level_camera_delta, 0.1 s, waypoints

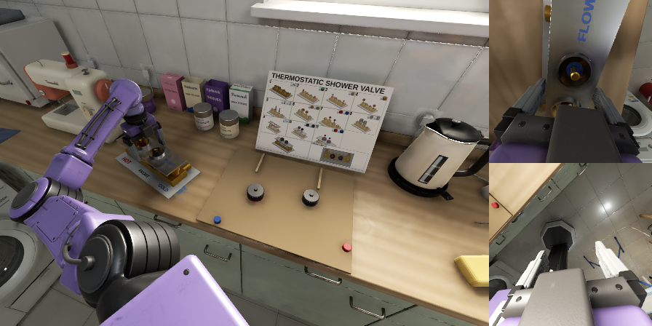R 382 336 -48, 0 100 0, 68 0 -73, 94. L -335 517 572, 0 100 0, -60 0 -80, 94. Base. Head 47 46. Camera 604, 0 72 70, 100 0 0

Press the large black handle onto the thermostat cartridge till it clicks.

R500500500 L500466500500500500500 B500500500 E499500
